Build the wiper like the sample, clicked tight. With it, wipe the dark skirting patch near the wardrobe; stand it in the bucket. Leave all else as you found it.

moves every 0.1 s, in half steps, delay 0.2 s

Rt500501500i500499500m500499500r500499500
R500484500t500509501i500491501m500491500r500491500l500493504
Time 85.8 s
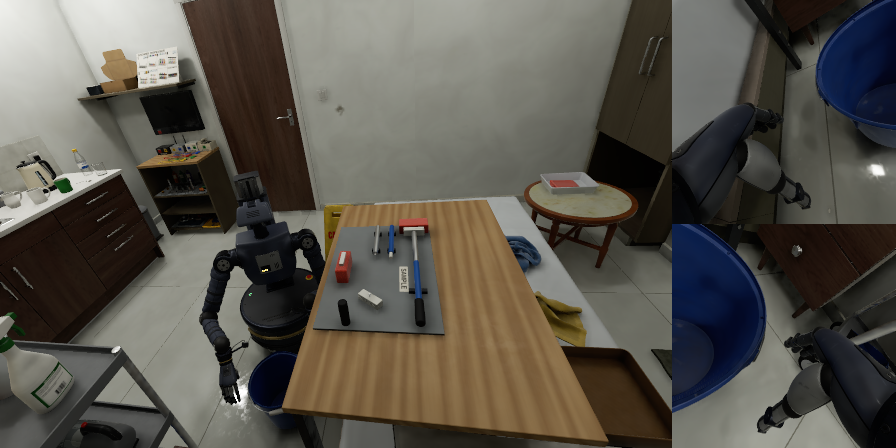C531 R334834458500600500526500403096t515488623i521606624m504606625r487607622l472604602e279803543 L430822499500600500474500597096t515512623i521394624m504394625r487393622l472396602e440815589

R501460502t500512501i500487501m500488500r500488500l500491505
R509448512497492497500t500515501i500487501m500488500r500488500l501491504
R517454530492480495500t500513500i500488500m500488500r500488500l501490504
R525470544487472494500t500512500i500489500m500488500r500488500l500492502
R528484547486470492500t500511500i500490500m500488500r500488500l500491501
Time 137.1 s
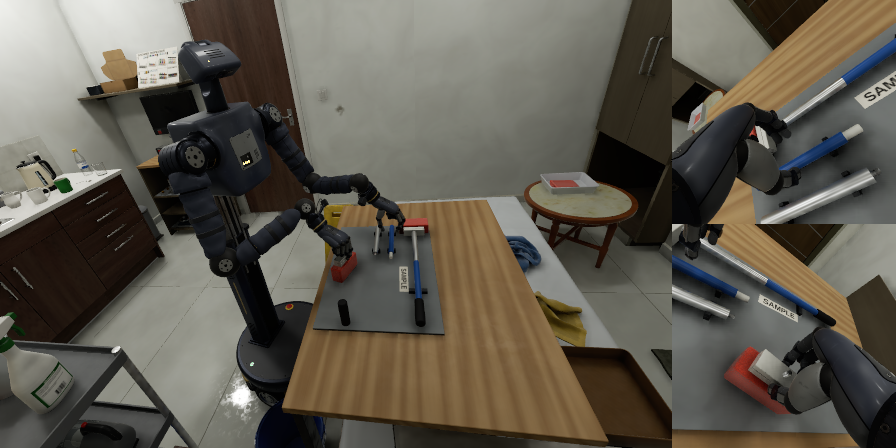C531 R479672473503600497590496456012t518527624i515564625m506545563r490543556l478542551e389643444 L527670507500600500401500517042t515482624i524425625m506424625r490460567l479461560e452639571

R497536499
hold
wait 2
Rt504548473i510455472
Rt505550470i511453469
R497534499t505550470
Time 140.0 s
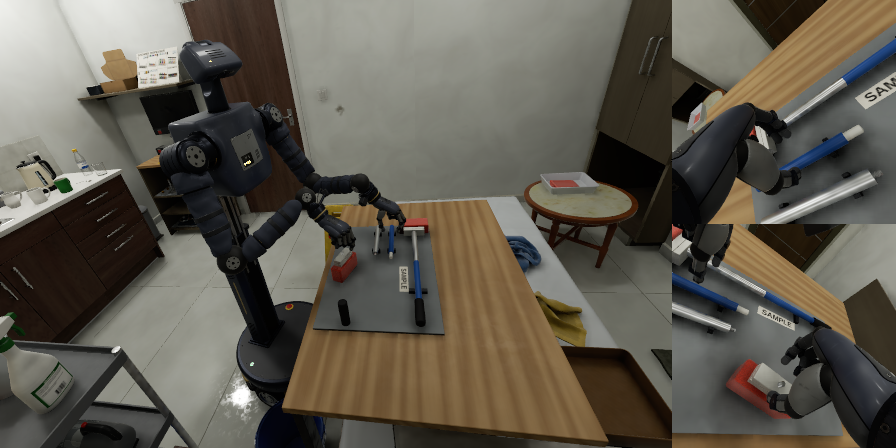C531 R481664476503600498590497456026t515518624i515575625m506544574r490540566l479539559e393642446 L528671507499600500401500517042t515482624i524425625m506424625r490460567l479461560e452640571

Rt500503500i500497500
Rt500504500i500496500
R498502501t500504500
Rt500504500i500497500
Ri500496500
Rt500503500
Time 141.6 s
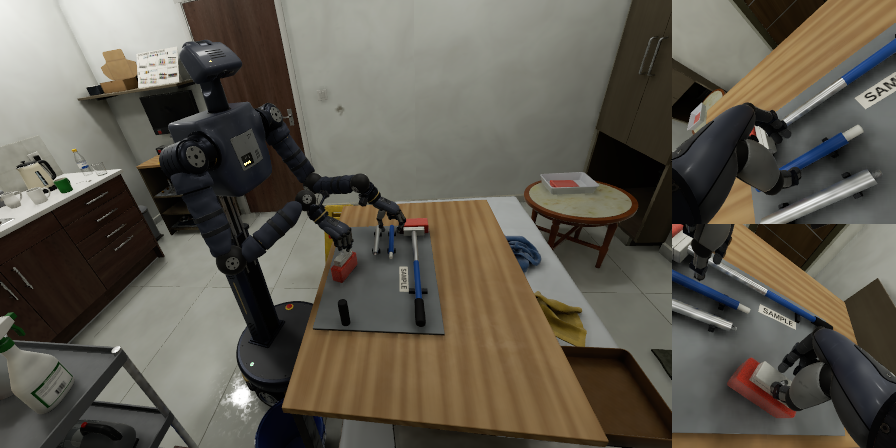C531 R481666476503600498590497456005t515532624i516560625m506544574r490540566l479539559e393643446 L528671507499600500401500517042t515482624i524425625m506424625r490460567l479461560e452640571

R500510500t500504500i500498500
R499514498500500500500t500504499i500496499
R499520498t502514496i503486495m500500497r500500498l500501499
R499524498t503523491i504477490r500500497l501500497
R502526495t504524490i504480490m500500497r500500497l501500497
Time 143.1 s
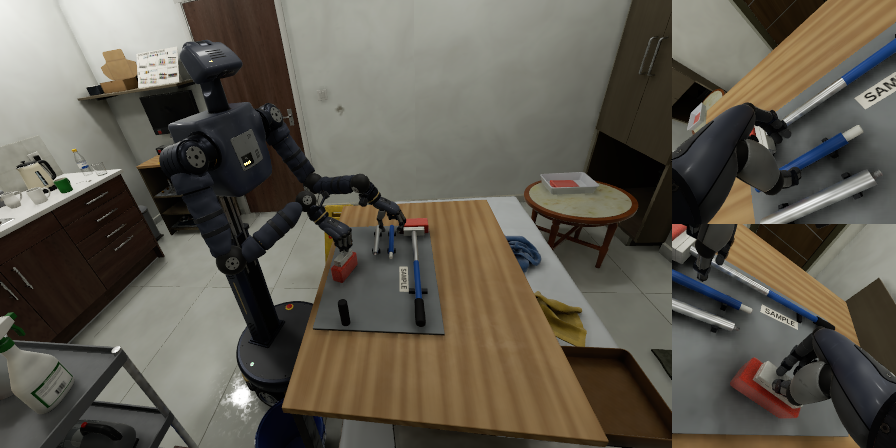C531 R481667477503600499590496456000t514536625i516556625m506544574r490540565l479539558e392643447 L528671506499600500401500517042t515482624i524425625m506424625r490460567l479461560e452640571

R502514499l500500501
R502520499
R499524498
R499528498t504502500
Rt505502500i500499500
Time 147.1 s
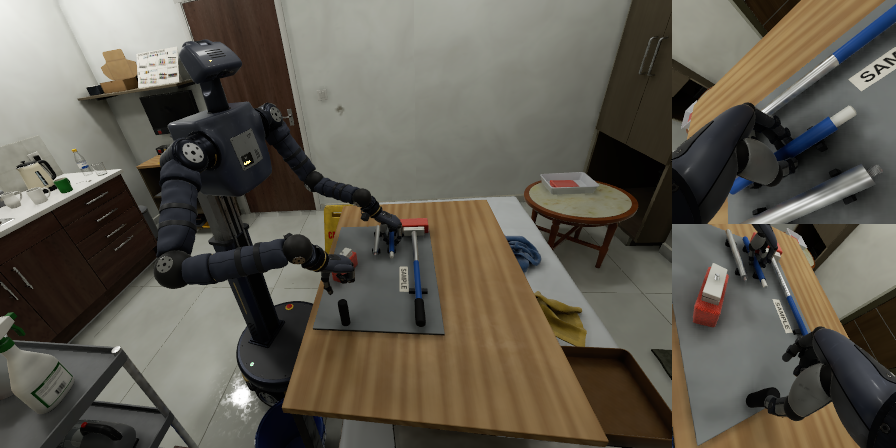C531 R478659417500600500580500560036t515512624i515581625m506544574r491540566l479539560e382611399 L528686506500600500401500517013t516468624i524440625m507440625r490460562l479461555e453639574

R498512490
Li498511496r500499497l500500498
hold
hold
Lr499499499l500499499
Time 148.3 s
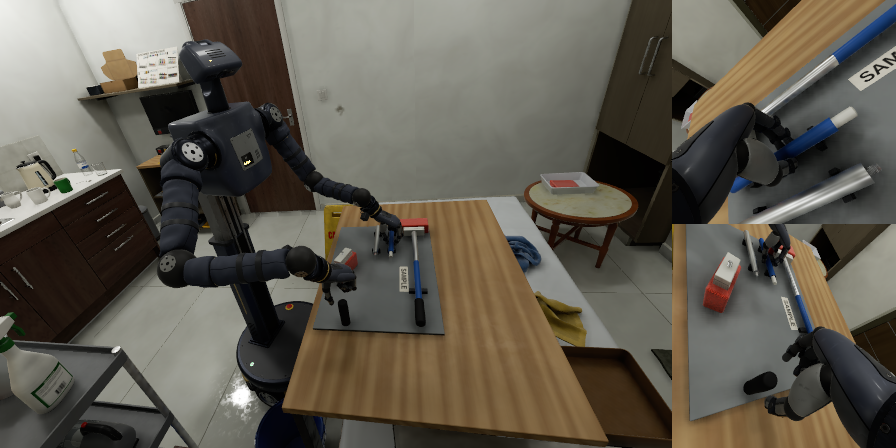C531 R478661414500600500575500566036t515512624i515581625m506544574r491540566l479539560e383611399 L528686506500600500401500517013t515468624i524440625m507440625r490457556l478458551e453639574

R500514500t500504500i500496500 L500482500
R500532500t500501500i500499500 L500458500
R498546501t500505500i500496500 L492438503491498499500
R500548500t500514498i501486498m500500497r499501498l500501498 L483432506478496499500
R499538503t500501500i500498500m500499500r499500500l501500500 L476442509470494500500
R499524503t500499500i500501500m500500501r500500501 L474454512466494500500
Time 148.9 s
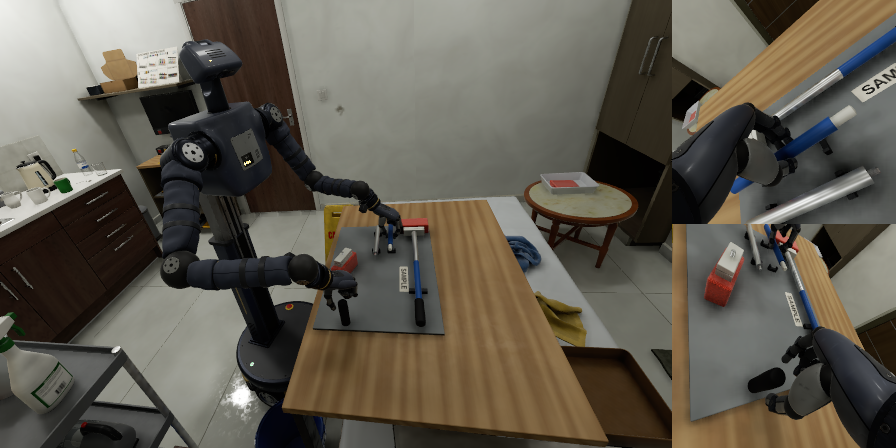C531 R478670414500600500575500566024t515520624i515573625m506544573r490540565l478539559e384614401 L526674507500600493401501516013t515468624i524440625m507440625r490457556l478458551e452639577

R500514500t499501501i499499501l500500501 L474464512464494501500
R500508500t500503500i500497500 L474470512466494500500
Rt500505500i500496500 L473472508466494500500t503475491m499514493
Rt500505500i500496500 L473474508466494500500
L474476510464494501500
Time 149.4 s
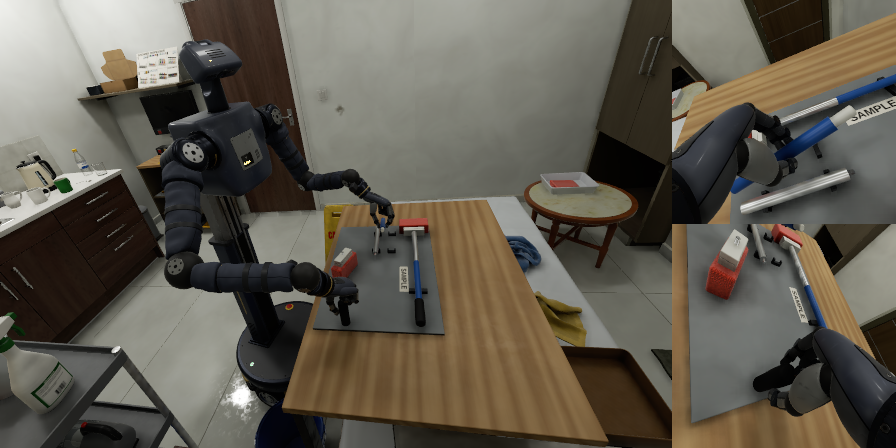C531 R478674414500600500575500566020t515523624i515570625m506544574r490540566l478539560e384615403 L519664508502592462401505509013t515468624i524440625m507440625r490457556l478458551e441642587

Rt500504500i500496500 L474478510464494501500e453504534
Rt500501500i500501500 L472482510466494500500e450502531
Rt501507498i501493498m500500499r500500499l501500499 L471484509466494500500e446500526
Rt501516495i502483495m500500497r500500497l501500497 L471488509466492500500e443498523
Rt502524492i503475492 L470490507466492500500e444498521
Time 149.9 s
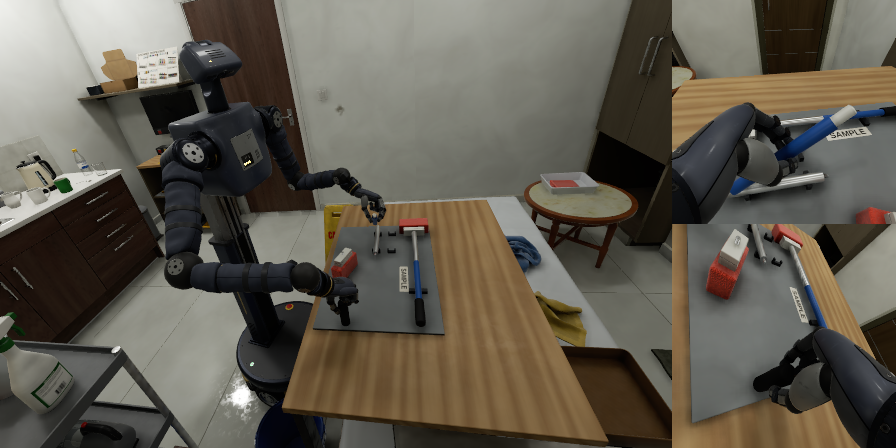C531 R478674414500600500575500566014t515527624i515568625m506544574r490540566l479539560e384615402 L512658510505575434400507501013t516469624i524440625m508441625r490457556l478458551e427643595

R500480500m500500497r500500497l501500497 L471494509466494500500e444496521
R500452500t502524492i504476492m500500497r500500497 L471496509464494501500
R500422500m500500497r500500497l500500498 L469500509463494499500
R500404500m500500497r500500497l500500498 L469504507465494498500
R500392500 L469506507466494500500i498510497m498515493
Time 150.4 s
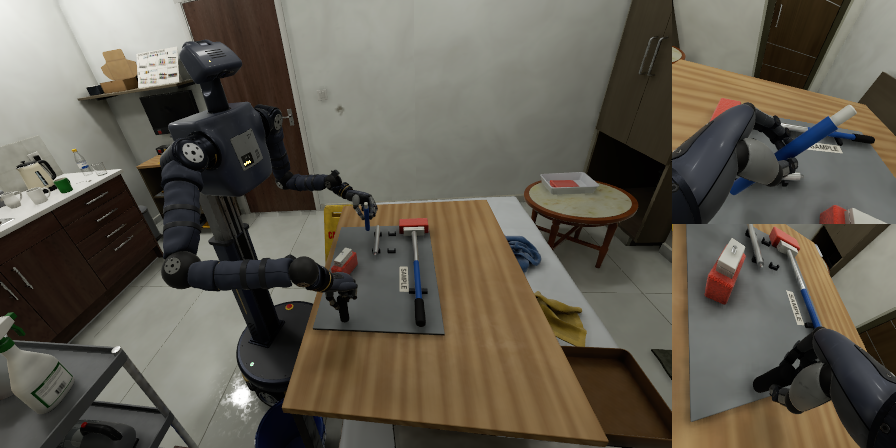C531 R478665414500600500575500566012t515528624i515566625m507544569r490540561l479539555e383612400 L504655511510550414401507492013t516469624i524440625m508441625r490457556l478458551e413641600

R500392500m500500497r500501497l500501498 L468510505466494500500
R502390499 L466512506466494500500
R502390499m500500497l500501498 L467514508464494501500
R501390502r499501499 L469518507464494501500
R500392504 L470522507466494500500
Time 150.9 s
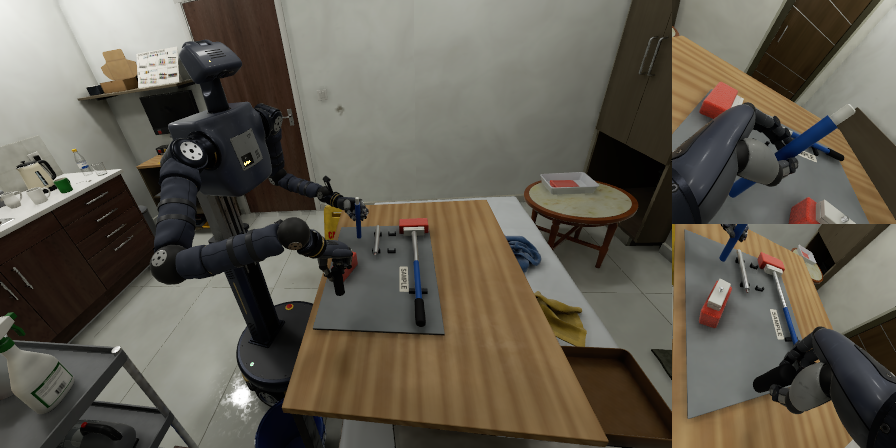C531 R478635414500600500575500566012t515528624i515566625m507544565r491541557l479540552e385603394 L496657512515520403401503485013t516469624i523440625m507441625r490457556l478458551e406638607

R503398520501496502500m500501499r499501499l500501499 L476528505474496499500
R506404540501494502500 L484534504485498499500
R510428567500492500500 L494526502491498499500
R514456589500490500500r500502499
R515478603500488500500
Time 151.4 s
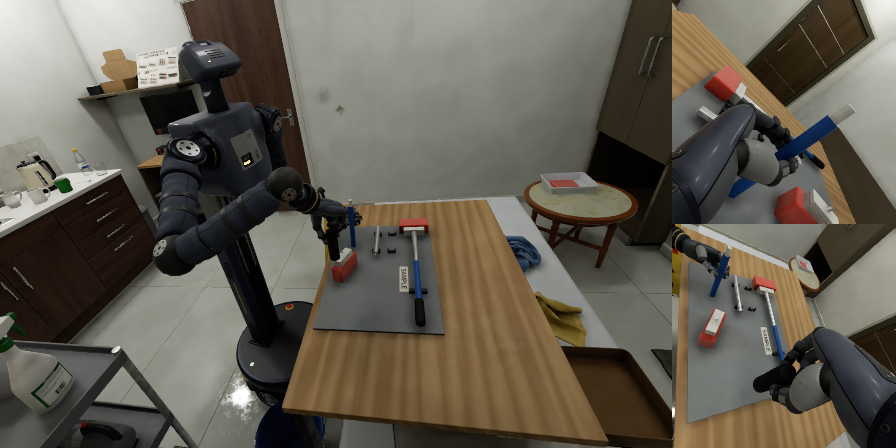C531 R479610422500600500573500569013t515528624i515566625m507545563r490542556l478542551e394596392 L491663513519500402402500481013t517469624i523440625m507441625r490457556l478458551e409636611

R514492606500488500500e554506520
R514500608502488499500 Lt500476491
R514500608502488499500
R515500610500486500500
R515500610500486500500
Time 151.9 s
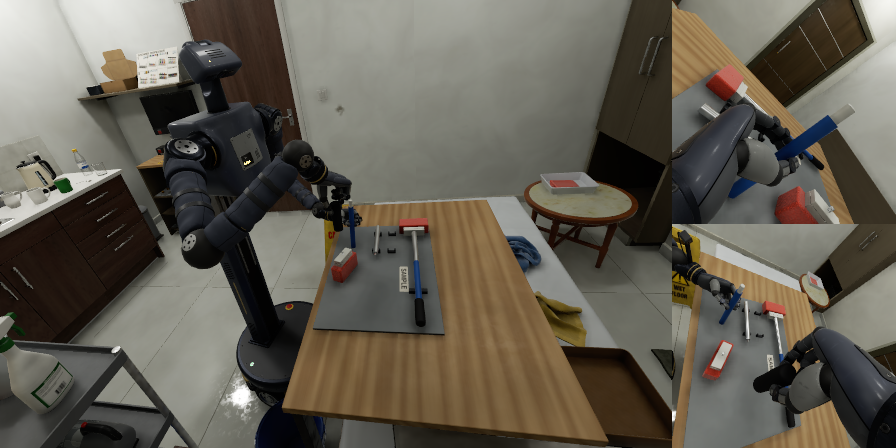C531 R483607450500600500565500576013t515528624i515566625m507545563r490543556l478542551e409598399 L491663513519500402402500481013t517469624i523440625m507441625r490457556l478458551e409636610

R514500608502488499500 L500502500
R514500608502488499500
R514498608500488500500
R514498608500488500500
R514500608500488500500
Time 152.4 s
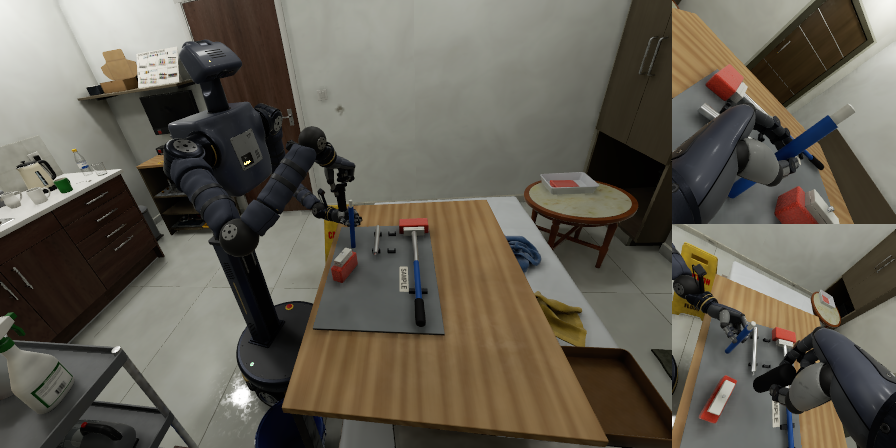C531 R486607480500600500555500583013t515528624i515566625m507545563r490543556l478542551e427600412 L491663513519500402402500481013t517469624i523440625m507441625r490457556l478458551e409636610

R514502608502486499500
R513510604502488499500
R511524600500488500500
R509536569500492500500
R505546530
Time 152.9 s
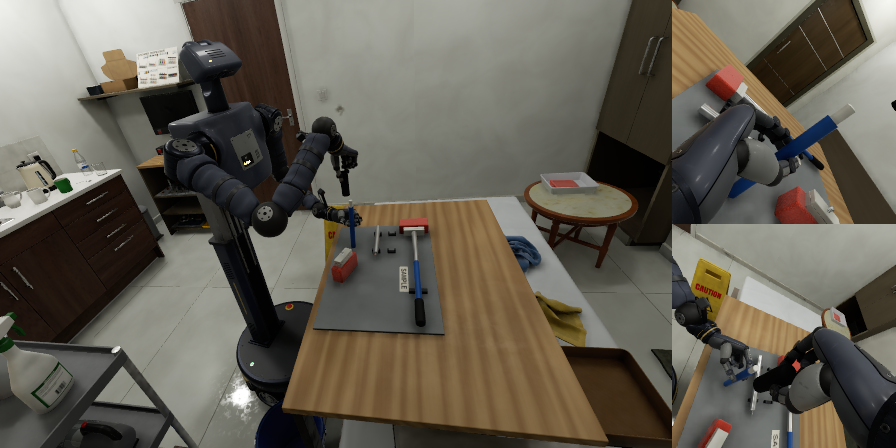C531 R490610508499600500545501589013t515528624i515566625m507545563r490543556l478542551e441600430 L491663513519500402402500481013t517469624i523440625m507441625r490457556l478458551e409636610

R500536504
R499516496 Lt499476491i499510496m498515492
hold
hold
hold
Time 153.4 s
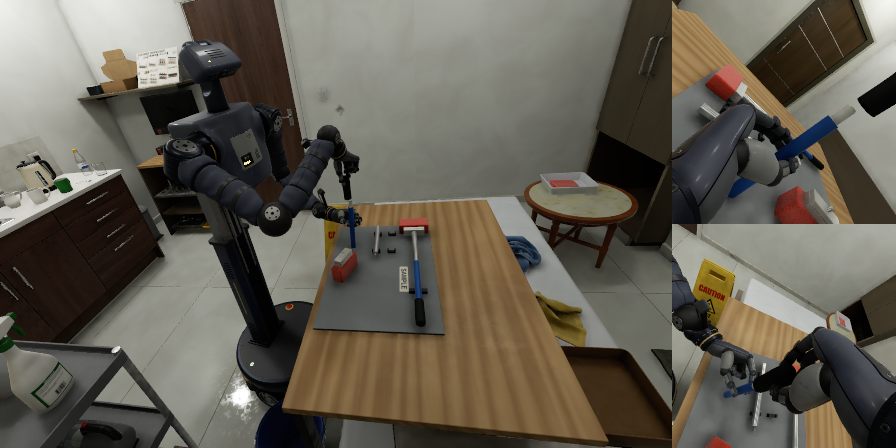C531 R490616512499600500544500590013t515528624i515566625m507545563r490543556l478542551e441603432 L491663513519500402402500481013t516469624i524440625m506441625r490457556l478458551e409636610

R500500500
R502502499
R506506500501500502500
R510510503502500506500
R512512504500500506500
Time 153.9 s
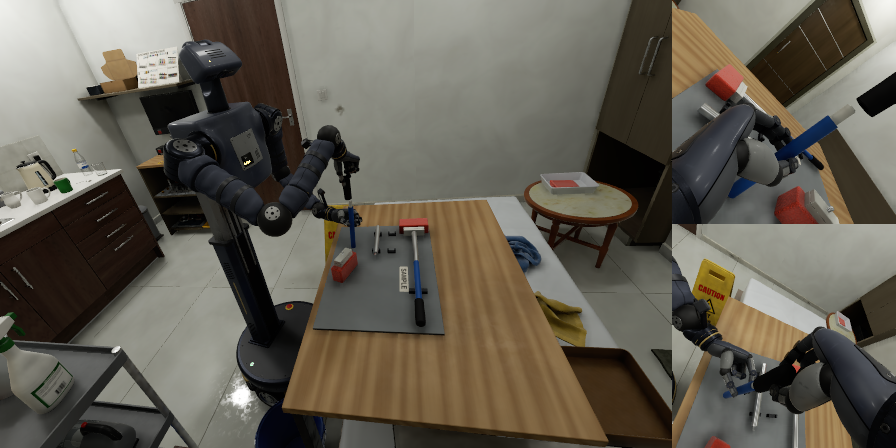C531 R491617512499600500544500590013t515528624i515566625m507545563r490543556l478542551e441603432 L491663513519500402402500481013t516469624i524440625m506441625r490457556l478458551e410636610

R510512505500500506500
hold
R502502499
hold
Lt498476491i499509497m499514493
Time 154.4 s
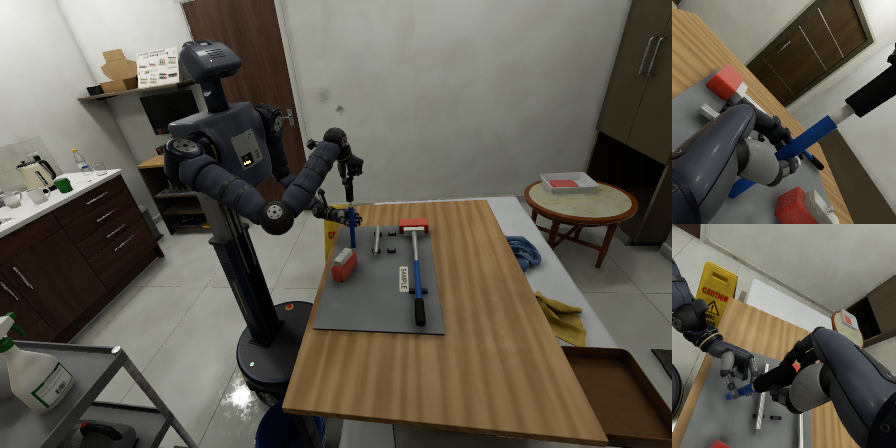C531 R493619513495600501544502590013t515528624i515566625m507545563r490543556l478542551e441604434 L491663513519500402402500481013t516469624i524440625m506441625r490457556l478458551e409636610

hold
R503496501
R504494500
R502496499
hold
hold
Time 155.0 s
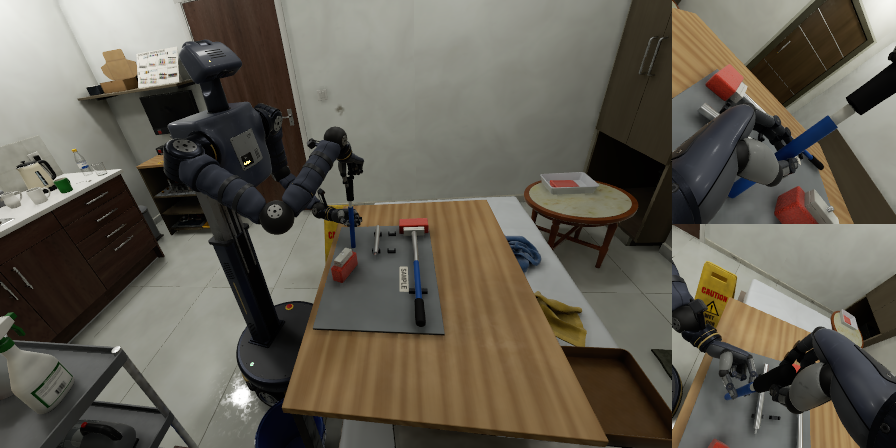C531 R493618513495600501544502590013t515528624i515566625m507545563r490543556l478542551e442603434 L491663513519500402402500481013t516469624i524440625m506441625r490457556l478458551e409636610

R500504500
R500508500
R500508500
R500508500
R498510501
R498510501
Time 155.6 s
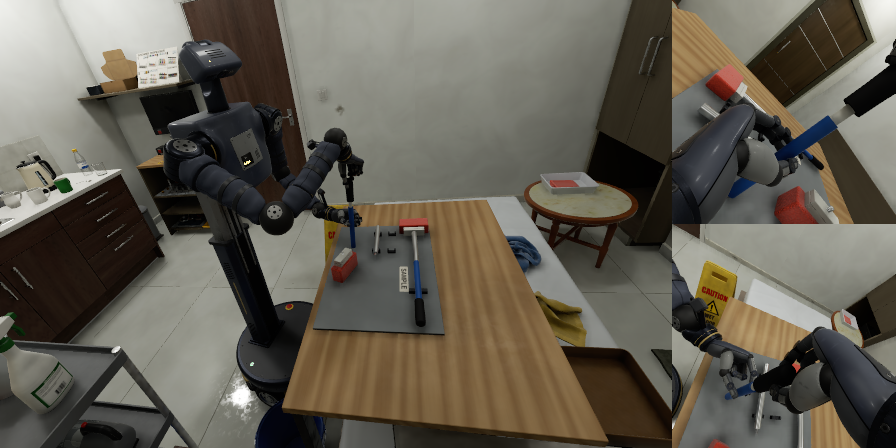C531 R493620513495600501544502590013t515528624i515566625m507545563r490543556l478542551e441604434 L491663513519500402402500481013t516469624i524440625m506441625r490457556l478458551e409636610

R500508500
R499508498
hold
R500502500
hold
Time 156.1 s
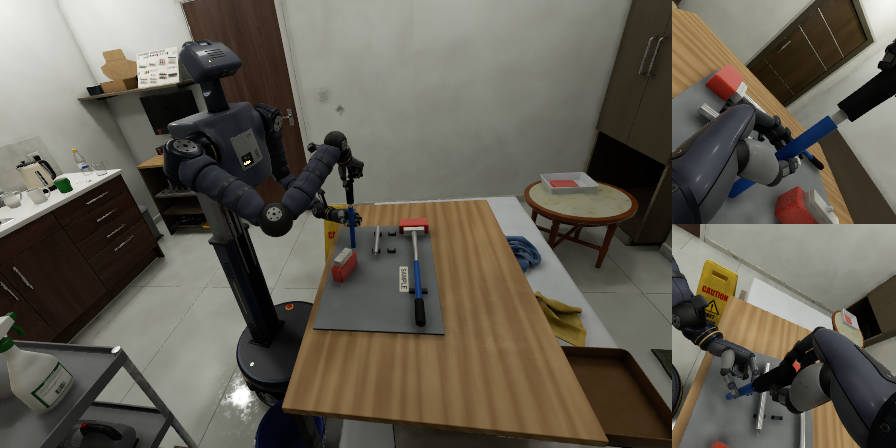C531 R492622513495600501544502590013t515528624i515566625m507545563r490543556l478542551e440605434 L491663513519500402402500481013t516469624i524440625m506441625r490457556l478458551e409636610

hold
R500508500t503534485i506467484
R500516500t504538483i507463482
R502522499t504539482i507461480
R502522499
